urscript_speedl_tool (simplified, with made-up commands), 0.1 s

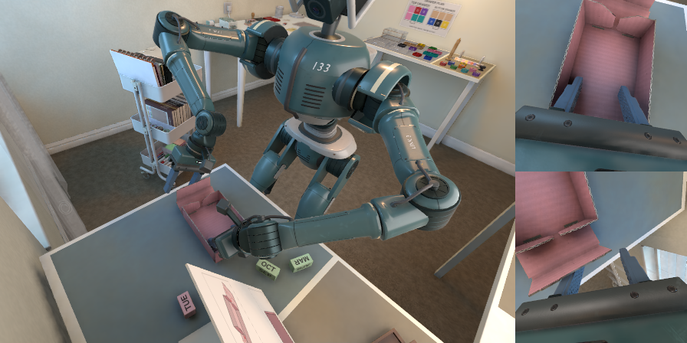R -171 539 506, -41 87 -28, -72 -50 -49, 58. L -35 577 386, -42 75 51, 78 0 63, 58. Base. Camera 1375, 6 67 74, 100 -9 0

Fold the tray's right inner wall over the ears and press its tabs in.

right: speedl(in_tool([0.005, 0.007, -0.008, 0.00, 0.00, 0.00]), a=5)
right: rq_move(120)
left: speedl(in_tool([0.000, 0.000, 0.000, 0.00, 0.00, 0.00]), a=5)
left: rq_move(120)
set_base([0.000, 0.000, 0.00])
